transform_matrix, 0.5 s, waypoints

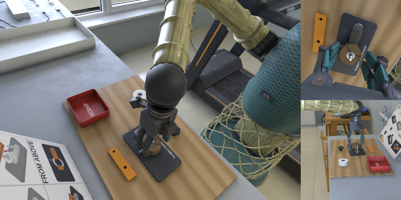R 810 34 918, 0 -1 -100, -97 -24 0, 69. Camera 980 260 1397, -36 -58 -73, -90 43 10
matrix: 0.241 -0.970 0.001 0.810 -0.970 -0.241 -0.009 0.034 0.009 0.001 -1.000 0.918; gripper: 0.069

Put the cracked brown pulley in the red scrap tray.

matrix: 0.241 -0.970 0.002 0.810 -0.970 -0.241 -0.007 0.034 0.008 0.000 -1.000 0.904
